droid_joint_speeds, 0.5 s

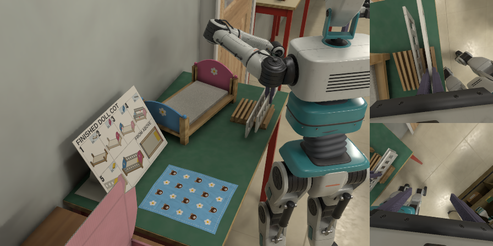R joints 150 58 -120 115 -54 99 -129, 344 -275 366, 0 0 -100, 0 -100 0, 128. L joints 103 31 -116 123 -91 68 55, 340 106 101, 0 0 -100, -57 -82 0, 8. Torso joints 393. Base. Camera -1154 786 1103, 80 -15 -58, -18 -98 0

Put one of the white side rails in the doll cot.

[0.00, 0.00, 0.00, 0.00, 0.00, 0.00, 0.00, 0.00, 0.04, 0.02, 0.04, 0.01, 0.05, 0.03, -0.02, 1.00, 0.000, 0.000, 0.000, 0.000]
